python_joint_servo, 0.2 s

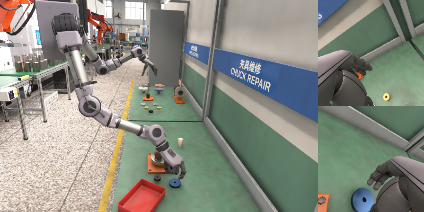R joints 7 16 59 -16 -40 56, 470 -486 54, 0 0 -100, 71 -70 1, 53, tips 15 13 124, 24 81 125, 5 81 125, -11 40 66, -27 37 59. L joints 26 26 93 25 -81 1, 592 425 351, 0 0 -100, -100 0 0, 96, tips 15 12 123, 26 -105 124, 5 -106 125, -16 -106 122, -40 -102 103. Torso joints 686. Base. Camera 124 -1228 685, 31 89 -34, 95 -31 4
right.servo_j([0.123, 0.277, 1.027, -0.281, -0.704, 0.984])
right.gripper.move(0.053)
right.move_thumb(0.015, 0.013, 0.124)
right.move_index(0.024, 0.081, 0.125)
right.move_middle(0.005, 0.081, 0.125)
right.move_ring(-0.011, 0.040, 0.066)
right.move_little(-0.027, 0.037, 0.059)
left.servo_j([0.448, 0.446, 1.625, 0.441, -1.422, 0.024])
left.gripper.move(0.096)
left.move_thumb(0.015, 0.012, 0.123)
left.move_index(0.026, -0.105, 0.124)
left.move_middle(0.005, -0.106, 0.125)
left.move_ring(-0.016, -0.106, 0.122)
left.move_little(-0.040, -0.102, 0.103)
torso.move(0.686)
base.move(0.000, 0.000, 0.000)

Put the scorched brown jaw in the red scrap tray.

right.servo_j([0.038, 0.265, 1.301, -0.254, -0.897, 0.945])
right.gripper.move(0.046)
right.move_thumb(0.015, 0.017, 0.124)
right.move_index(0.024, 0.076, 0.125)
right.move_middle(0.005, 0.076, 0.125)
right.move_ring(-0.012, 0.040, 0.067)
right.move_little(-0.027, 0.037, 0.060)
left.servo_j([0.448, 0.446, 1.625, 0.440, -1.421, 0.024])
